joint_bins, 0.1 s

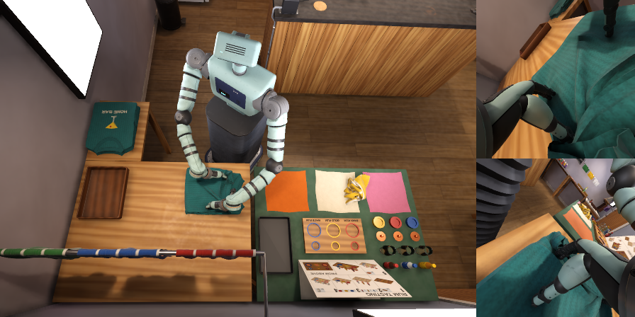R joints 65 -1 -70 44 121 -75 -61, 395 139 26, -1 2 -100, -58 82 2, 81, tips 12 -8 104, 18 86 105, 3 86 106. L joints 34 35 -25 70 88 -72 -25, 537 239 24, -2 2 -100, -57 82 3, 81, tips 13 8 104, 17 -88 104, 3 -89 105. Torso joints 315. Base. Camera 737 451 1495, -32 -18 -93, -58 82 4

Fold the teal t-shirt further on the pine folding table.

128 128 128 128 128 128 129 255 128 127 127 128 129 128 128 129 127 127 128 128 128 128 128 128 255 128 129 128 128 127 127 128 127 128 128 128 128 128
